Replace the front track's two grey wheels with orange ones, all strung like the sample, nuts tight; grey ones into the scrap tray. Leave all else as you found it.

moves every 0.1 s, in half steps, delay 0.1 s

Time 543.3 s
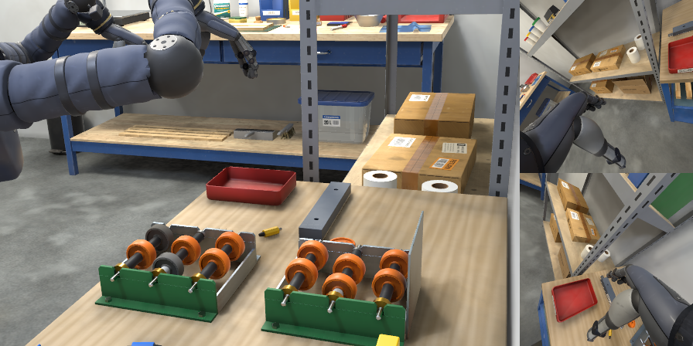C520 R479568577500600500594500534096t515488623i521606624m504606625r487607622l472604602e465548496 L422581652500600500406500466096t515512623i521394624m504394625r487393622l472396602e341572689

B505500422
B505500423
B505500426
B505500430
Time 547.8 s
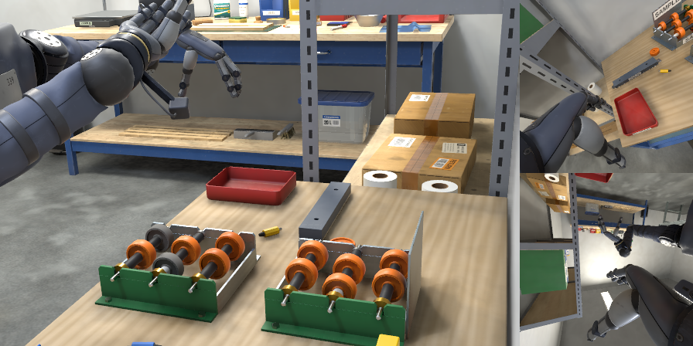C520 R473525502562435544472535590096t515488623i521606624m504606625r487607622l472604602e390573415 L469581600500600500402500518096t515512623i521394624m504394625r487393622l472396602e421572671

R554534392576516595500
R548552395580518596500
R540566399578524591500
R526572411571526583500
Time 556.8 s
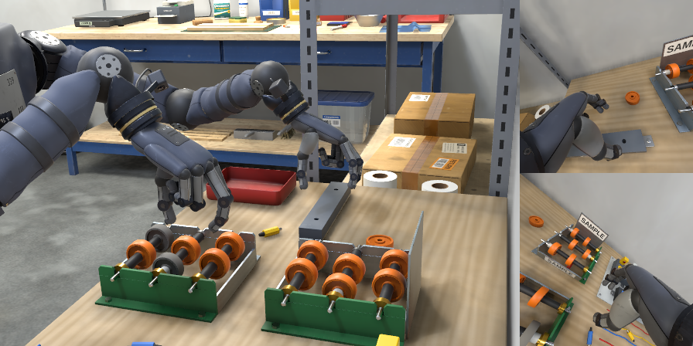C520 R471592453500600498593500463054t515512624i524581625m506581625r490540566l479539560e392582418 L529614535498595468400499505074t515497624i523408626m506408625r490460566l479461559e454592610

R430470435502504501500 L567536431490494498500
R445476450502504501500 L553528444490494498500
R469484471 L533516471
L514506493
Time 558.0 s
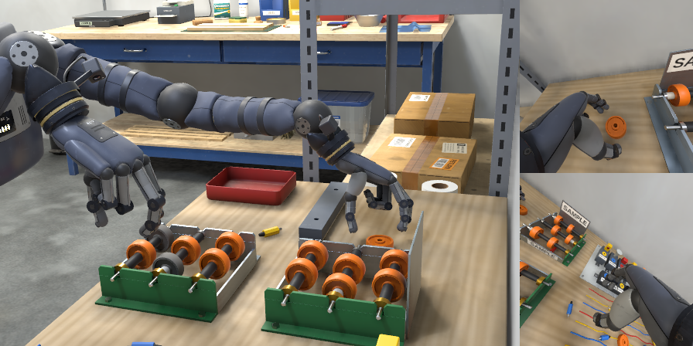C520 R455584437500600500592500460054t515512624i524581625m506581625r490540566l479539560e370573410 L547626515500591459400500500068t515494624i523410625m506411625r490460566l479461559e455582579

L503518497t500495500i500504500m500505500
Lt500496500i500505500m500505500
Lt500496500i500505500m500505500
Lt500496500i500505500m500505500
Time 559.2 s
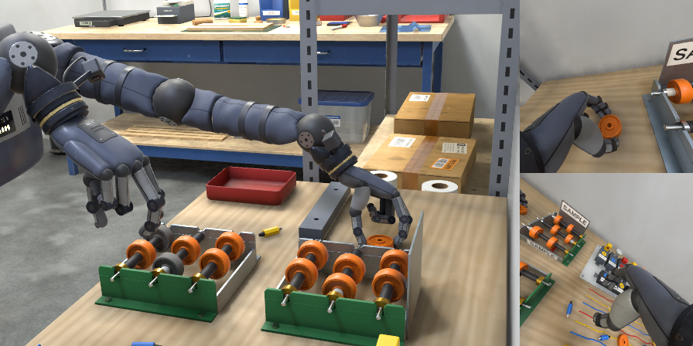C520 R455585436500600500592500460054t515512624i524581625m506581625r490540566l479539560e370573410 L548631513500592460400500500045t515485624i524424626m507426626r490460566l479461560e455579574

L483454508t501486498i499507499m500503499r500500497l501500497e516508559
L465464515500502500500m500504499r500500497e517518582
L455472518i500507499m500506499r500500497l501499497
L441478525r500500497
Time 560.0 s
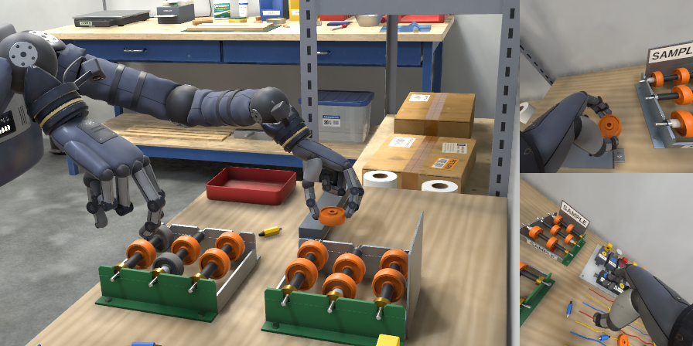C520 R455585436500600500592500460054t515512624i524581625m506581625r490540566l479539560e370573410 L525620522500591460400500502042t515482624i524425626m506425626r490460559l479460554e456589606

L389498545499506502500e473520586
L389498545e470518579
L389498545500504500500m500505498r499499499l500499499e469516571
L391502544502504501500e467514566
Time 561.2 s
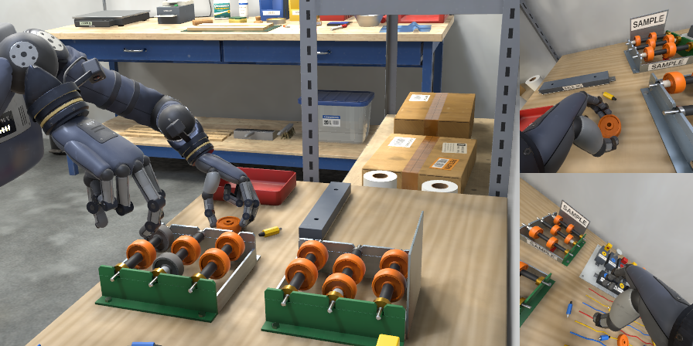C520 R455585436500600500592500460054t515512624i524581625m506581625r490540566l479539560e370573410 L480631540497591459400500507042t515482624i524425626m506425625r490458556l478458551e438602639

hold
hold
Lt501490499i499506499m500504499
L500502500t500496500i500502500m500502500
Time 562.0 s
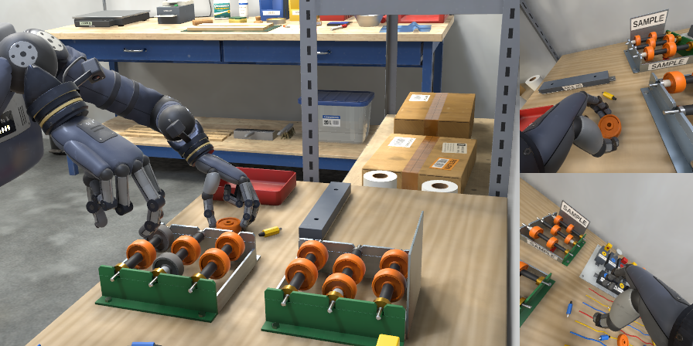C520 R455585436500600500592500460054t515512624i524581625m506581625r490540566l479539560e370573410 L480630540497591459400500507046t515484624i524424626m506423625r490458556l478458551e438602639

L481444474507504499500t500506500i500493500m500494500r500500503l500501501
L462448448515510496500t500504500r500501504l501502505e547478433
L443456421524514495500r500503504l500501504e556476396
L431464404528516495500r500501505l500501502e555476365
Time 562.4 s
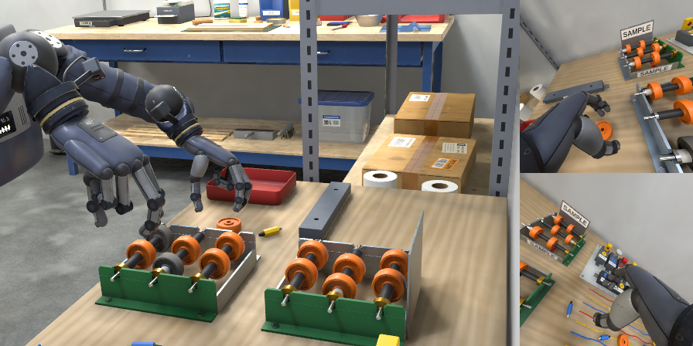C520 R455584437500600500592500460054t515512624i524581625m506581625r490540566l479539560e370573410 L474619532497594467401501511057t515489625i524417626m506417625r490458559l479460554e445598631

L425470397531516494500r500501505l500500502e544472349
L425470397531516494500r500500504e536446348
L423468396529518493500e530406352
L425470402529518493500r500500501l500500502e517382361
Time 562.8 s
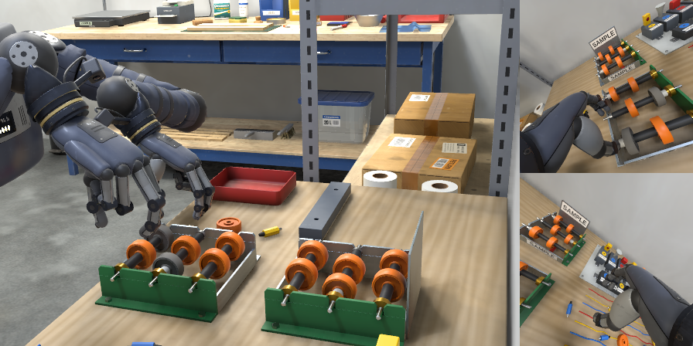C520 R455584436500600500592500460054t515512624i524581625m506581625r490540566l479539560e370573410 L458612510499599490403501524058t515490624i524416626m506417625r490460565l478460557e456590599

L439476419524514495500r500500501e499392384
L456482441517510496500e489416416
L476492470l501500501e491454457
Le497486488
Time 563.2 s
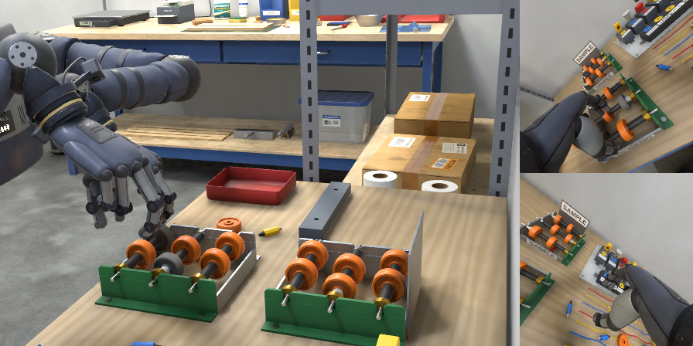C520 R454585436500600500592500460054t515512624i524581625m506581625r490540566l479539560e370573410 L446607494503600507406500533058t515490624i524416626m506417625r490460566l478460558e457567574

L501500503499500502500
Ll500501501
L500502500m500499500
L500518500e500496500
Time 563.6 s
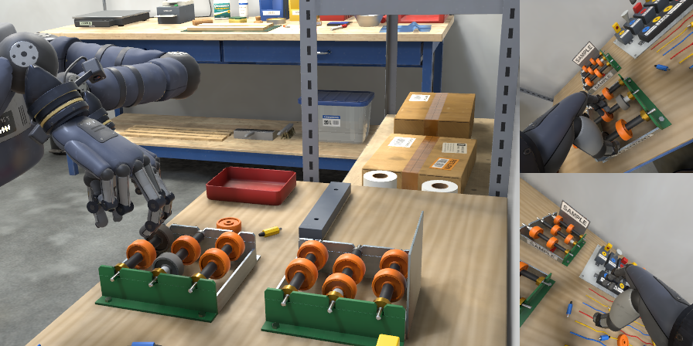C520 R455585436500600500592500460054t515512624i524581625m506581625r490540566l479539560e370573410 L446608494502600507406500533058t515490624i524416626m506417625r490460566l479461559e456565572

L500534500e501502503
L502542501e499516502
L502544501e497524501
L499538502e497520501
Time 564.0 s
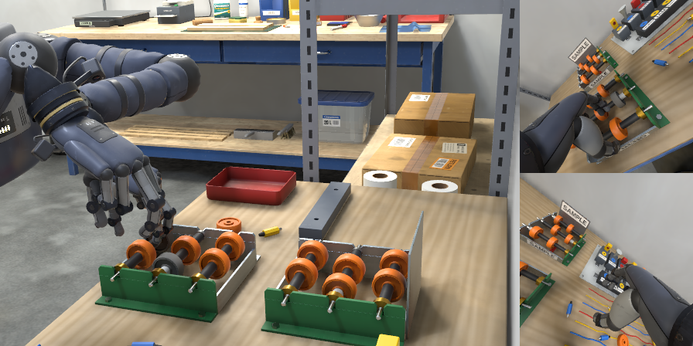C520 R455585436500600500592500460054t515512624i524581625m506581625r490540566l479539560e370573410 L446615494502600507406500533059t515490624i524416626m506416625r490460566l479461560e456567573

L499528502e499514502
L499526502
L500522500
L500512500
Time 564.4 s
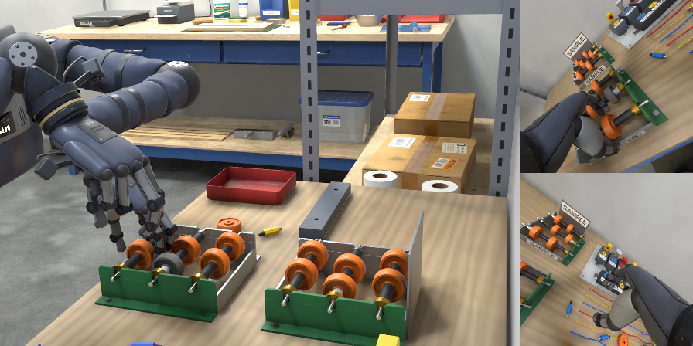C520 R455585436500600500592500460054t515512624i524581625m506581625r490540566l479539560e370573410 L446622494502600507406500533059t515490624i524416626m506416625r490460566l479461560e456571573

hold
L498500499
hold
hold
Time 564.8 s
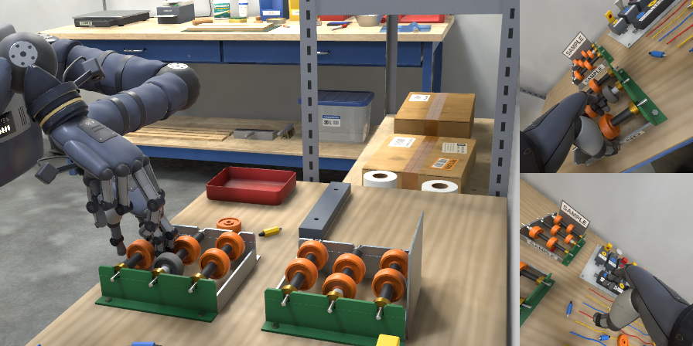C520 R455584436500600500592500460054t515512624i524581625m506581625r490540566l479539560e370573410 L446623494502600507406500533059t515490624i524416626m506416625r490460566l479461560e456572573

hold
R525508528500488500500 L500502500t500495500i499505500m500505500
R551518557500476500500
R571526577500468500500e578530526 Li500505500m500505500
R583530591500464500500 Lt500496500i500505500m500505500
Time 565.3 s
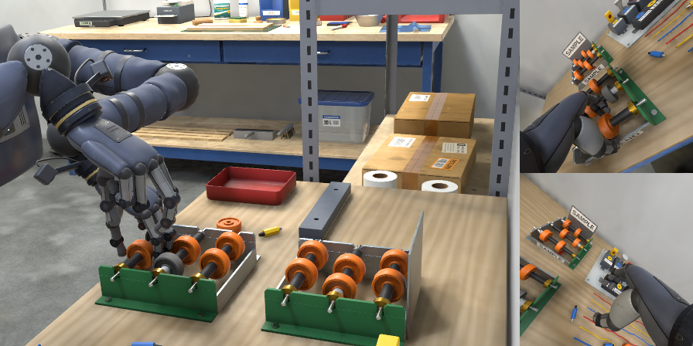C520 R460586442500600500595500468054t515512624i524581625m506581625r490540566l479539560e377577412 L445623494502600507406500533051t515486625i523420626m506420625r490460566l479461560e456572573

R584530598500462500500 L499500502501500498500t500496500i500505500m500505500
R584530598501460498500 Lt500496500i500506500m500505500
R585532596501460498500 Li500502499m500501499
R586532597501460498500 L500500500t501488498i499505499m500505499r500500498l500499498
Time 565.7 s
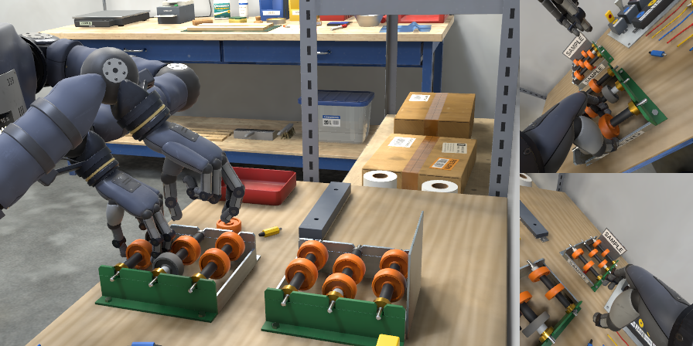C520 R478593463499600500600501497054t515512624i524581625m506581625r490540566l479539560e398583422 L446623494503600507406500533045t515484625i524425626m506424626r490460566l479461560e456572573

R586530597499460497500 Lt502479496i499509498m500508498r500500497l501500497
R584528593499462497500 L500498500t502478495i499510498m500510497r500500497l501499497
R568526578501468498500 L500484500t501478495i499512498m500512497r500500497l501499497
R549520557501476498500 L500468500r500500497
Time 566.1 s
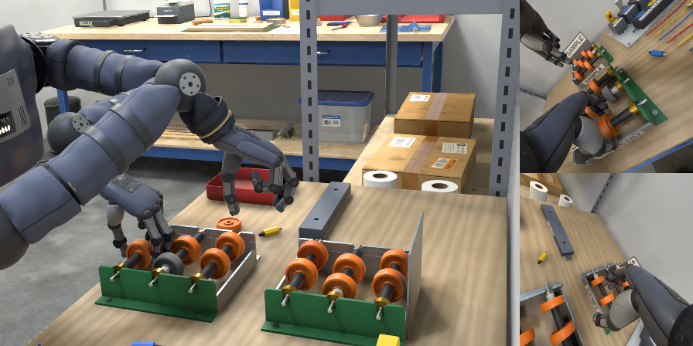C520 R497600485499600499596501527054t515512624i524581625m506581625r490540566l479539560e415586437 L446623494503600507406500533043t515482624i524425625m507425625r490460563l479461557e456572572

R527510529501488498500 L498450499i499512498r500500497l500500498
L502434501498500499500r500500497l500500498e505460502
L511428509491496500500e511452520
L529430519482492501500m499511497r500499497l500499498e519462547
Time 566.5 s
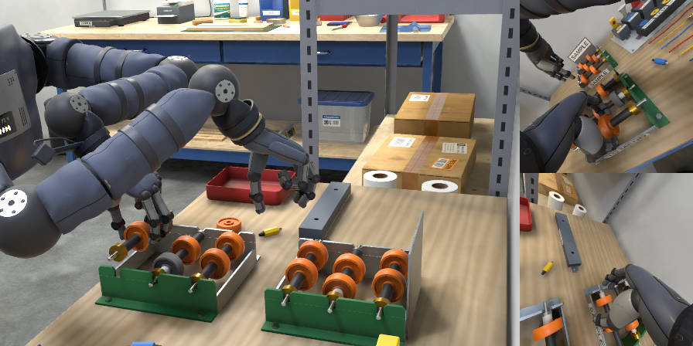C520 R504603493500600499592501538054t515512624i524581625m506581625r490540566l479539560e421586444 L446613494503600506406501533042t515482624i524426625m507425625r490460560l479460554e456566573

L549448532468488499500e523488578
R501500503 L566466544460484498500
L575476548455484498500r499499499l500499499
L573482547453484497500
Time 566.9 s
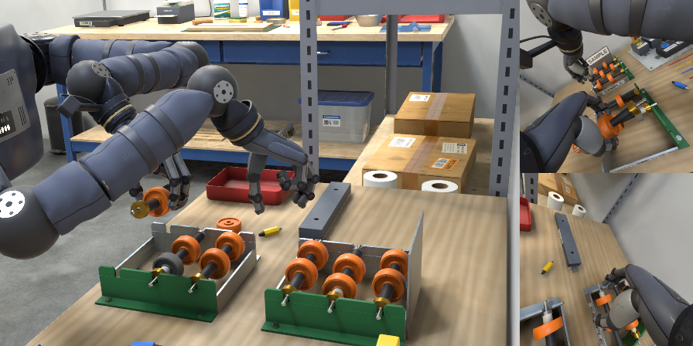C520 R504603493500600500593500538054t515512624i524581625m506581625r490540566l479539560e421586443 L456602500504599484403508524042t515482624i524426625m506425625r490459557l479459552e461563588

L573484547453482497500
L573486547453482497500t502478495r500498499
L573490547453482497500e479542598
L573492547452482499500e472540588
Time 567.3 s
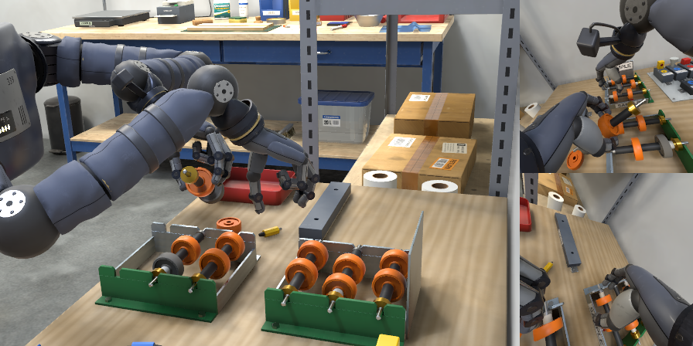C520 R504603493500600500593500538054t515512624i524581625m506581625r490540566l479539560e421586443 L473598509511587451401516506042t515482624i524426625m506425625r490458556l478458551e460572613

L573492547454482500500
L574492545455482498500
L572494545453482497500
L572494545453482497500
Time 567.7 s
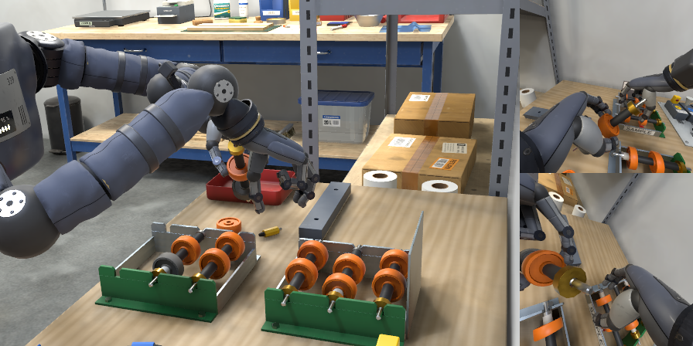C520 R504603493500600500593500538054t515512624i524581625m506581625r490540566l479539560e421586443 L490595519520565426402516487042t515482624i524426625m506425625r490457556l478458551e453582631

L572494545453482497500e466544533
L573492543453482497500e470544519
L574490541453482497500e471550507
L569492537455482498500e467566490
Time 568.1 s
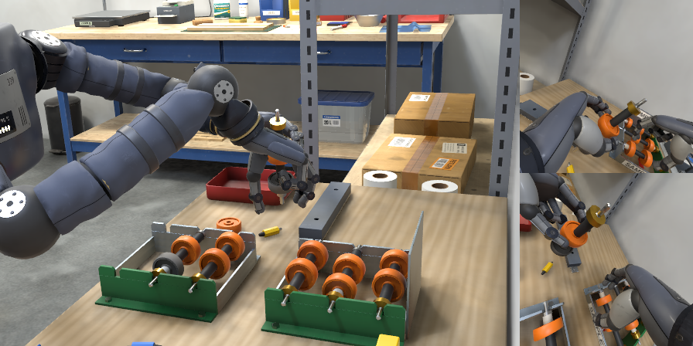C520 R504603493500600500593500538054t515512624i524581625m506581625r490540566l479539560e421587443 L507593528532534412405510469042t515482624i524426625m506425625r490457556l478458551e445593638

L554510530463486499500e459582473
L540530524474488500500e454586465
L520536513485492500500e460568467
L505532502
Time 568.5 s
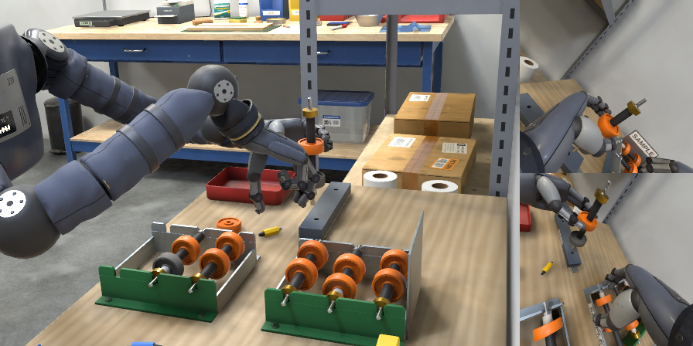C520 R504603493500600500593500538054t515512624i524581625m506581625r490540566l479539560e421586443 L520594535542509410409501458042t514482624i524426625m506425625r490457556l478458551e436609634

L500516500
hold
hold
L498500499
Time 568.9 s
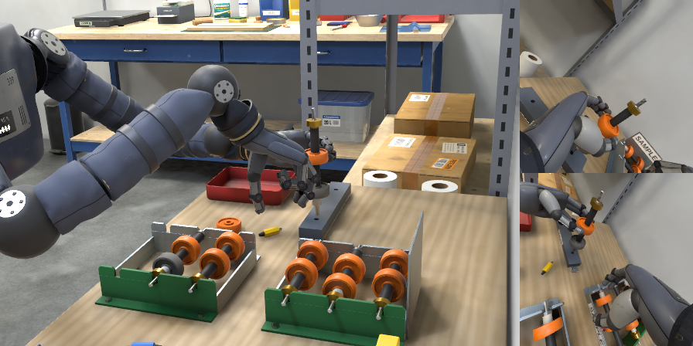C520 R504603493500600500593500538054t515512624i524581625m506581625r490540566l479539560e421586443 L521598536543507410410500457042t514482624i524426625m506425625r490457556l478458551e433614631

hold
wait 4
L498496499t504478495
hold
hold
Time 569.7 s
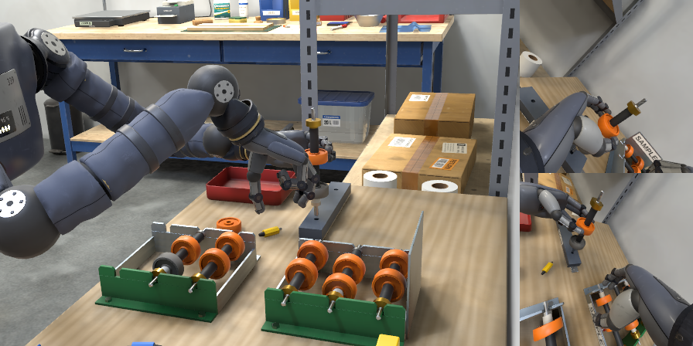C520 R504603493500600500593500538054t515512624i524581625m506581625r490540566l479539560e421586443 L521598536543507410410500457042t515482624i524426625m506425625r490457556l478458551e433614631

hold
hold
hold
L502502501
L504506502
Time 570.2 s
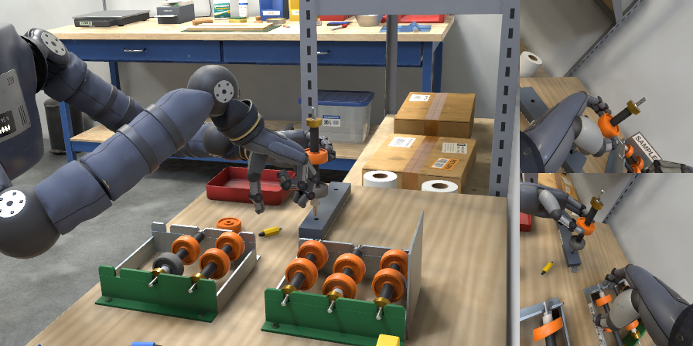C520 R504603493500600500593500538054t515512624i524581625m506581625r490540566l479539560e421586443 L521598536543507410410500457042t516482624i524426625m506425625r490457556l478458551e433614631

L502506501
L500504500
hold
L499502502
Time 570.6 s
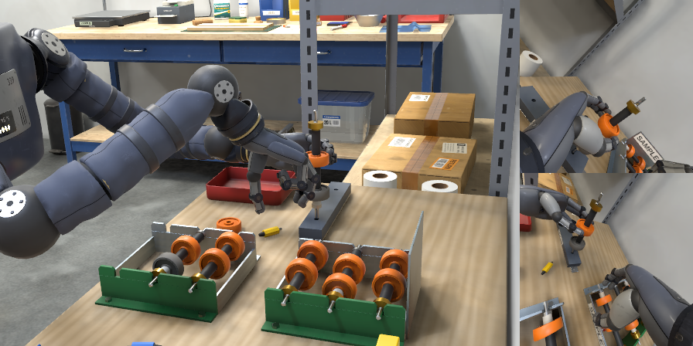C520 R504603493500600500593500538054t515512624i524581625m506581625r490540566l479539560e421586443 L521600536543507410410500457042t516482624i524425625m506425625r490457556l478458551e433614631

L499502502t501478495m500512496
L498502499
L498504499
L500506500
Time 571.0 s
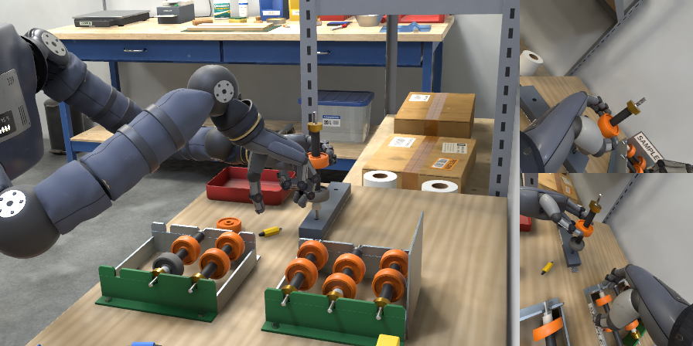C520 R504603493500600500593500538054t515512624i524581625m506581625r490540566l479539560e421586443 L521601536543507410410500457042t515482624i524426625m507425625r490457556l478458551e432615631

L500504500
L498502499
hold
hold
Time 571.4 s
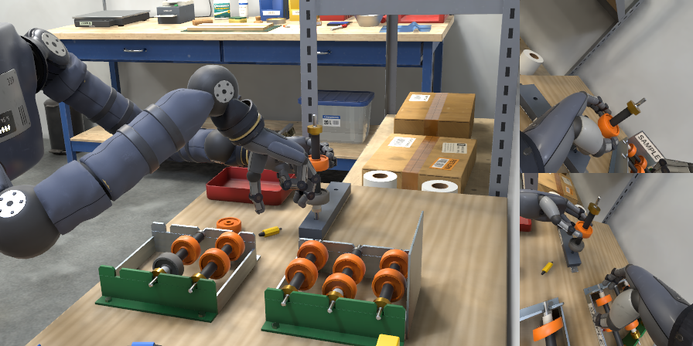C520 R504603493500600500593500538054t515512624i524581625m506581625r490540566l479539560e421586443 L521602536543507410410500457042t515482624i524426625m507425625r490457556l478458551e432615631

hold
L500502500503500499500
L499504497
L499506497503500499500
L499508497
L499510497502500501500
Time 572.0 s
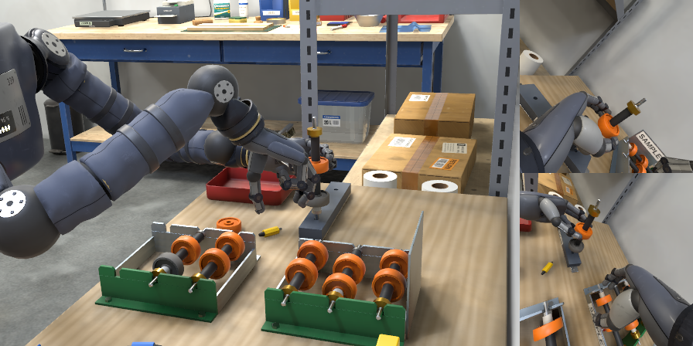C520 R504603493500600500593500538054t515512624i524581625m506581625r490540566l479539560e421586443 L521603535543508410410501457042t515482624i524426625m507425625r490457556l478458551e432616630

L500510500
L499508502
L499506502
hold
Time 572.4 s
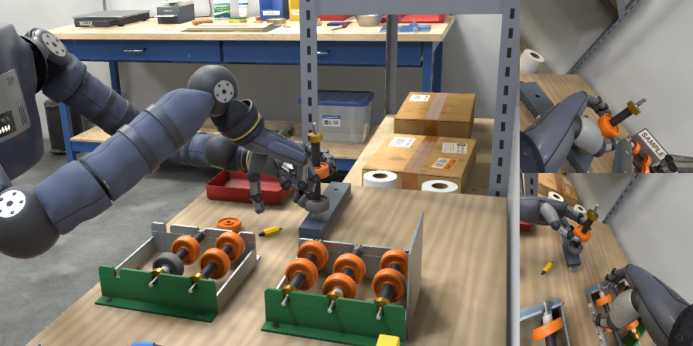C520 R504603493500600500593500538054t515512624i524581625m506581625r490540566l479539560e421586443 L521605535543509410410501457042t515482624i524426625m507425625r490457556l478458551e431617630

hold
L501500498t502483497i499508499m499509498
Lt501494500i500503500m500503500
L499500497t500501500i500499500m500499500
